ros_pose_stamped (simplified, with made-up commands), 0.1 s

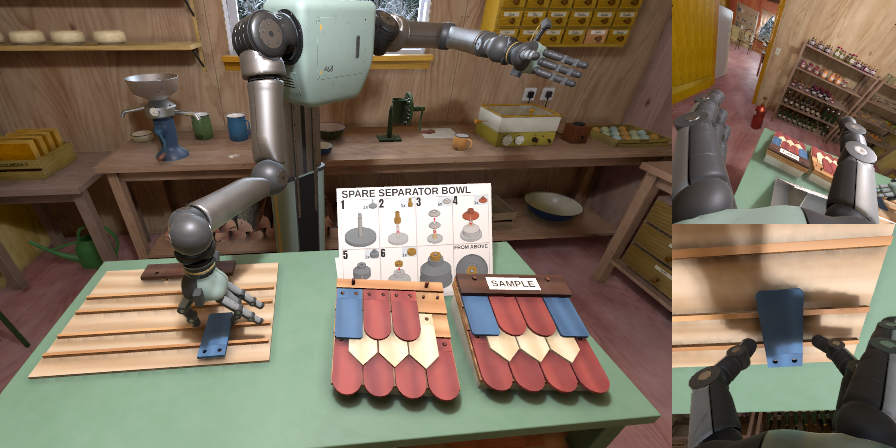R 336 -601 63, -1 1 -100, 61 79 0, 65, tips 0 -42 145, 23 101 131, 0 40 146, -23 102 130. L 626 264 542, 84 -54 -7, -50 -81 30, 126, tips 0 76 145, 23 -74 147, 0 -74 147, -23 -74 147. Base. Camera 902 -771 654, -60 59 -54, 70 72 0
right_pose: {position: {x: 0.3358, y: -0.6013, z: 0.0635}, orientation: {x: -0.323, y: -0.946, z: -0.001, w: 0.005}}
right_gripper: {position: 0.0647}
right_thumb: {thumb_x: 0.0000, thumb_y: -0.0421, thumb_z: 0.1451}
right_index: {index_x: 0.0230, index_y: 0.1009, index_z: 0.1307}
right_middle: {middle_x: 0.0000, middle_y: 0.0403, middle_z: 0.1464}
right_ring: {ring_x: -0.0230, ring_y: 0.1017, ring_z: 0.1301}
left_pose: {position: {x: 0.6259, y: 0.2641, z: 0.5422}, orientation: {x: 0.725, y: -0.095, z: 0.617, w: 0.290}}
left_gripper: {position: 0.1261}
left_thumb: {thumb_x: 0.0000, thumb_y: 0.0757, thumb_z: 0.1449}
left_index: {index_x: 0.0230, index_y: -0.0740, index_z: 0.1465}
left_middle: {middle_x: 0.0000, middle_y: -0.0740, middle_z: 0.1465}
left_ring: {ring_x: -0.0230, ring_y: -0.0740, ring_z: 0.1465}
base: {forward: 0.0000, left: 0.0000, turn_left: 0.000}

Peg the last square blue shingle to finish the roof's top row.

right_pose: {position: {x: 0.3352, y: -0.6011, z: 0.0570}, orientation: {x: -0.323, y: -0.946, z: -0.001, w: 0.005}}
right_gripper: {position: 0.0651}
right_thumb: {thumb_x: 0.0000, thumb_y: -0.0427, thumb_z: 0.1443}
right_index: {index_x: 0.0230, index_y: 0.1025, index_z: 0.1292}
right_middle: {middle_x: 0.0000, middle_y: 0.0406, middle_z: 0.1464}
right_ring: {ring_x: -0.0230, ring_y: 0.1033, ring_z: 0.1293}
left_pose: {position: {x: 0.6260, y: 0.2643, z: 0.5422}, orientation: {x: 0.725, y: -0.096, z: 0.617, w: 0.290}}
left_index: {index_x: 0.0230, index_y: -0.0741, index_z: 0.1465}
left_middle: {middle_x: 0.0000, middle_y: -0.0741, middle_z: 0.1465}
left_ring: {ring_x: -0.0230, ring_y: -0.0741, ring_z: 0.1465}
base: {forward: 0.0000, left: 0.0002, turn_left: 0.000}
